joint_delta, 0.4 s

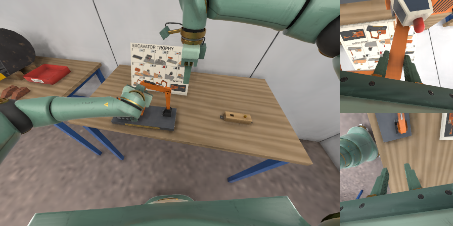R joints 116 21 -98 84 -108 111 -53, 509 -87 309, 0 1 -100, 98 -19 0, 35. L joints 81 33 -94 115 41 -100 -83, 573 109 198, 89 3 -45, 18 90 40, 31. Torso joints 345. Base. Camera 140 -4 555, 63 -3 -78, -5 -100 0

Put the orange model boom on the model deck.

L490507493494480526502490 B500500500
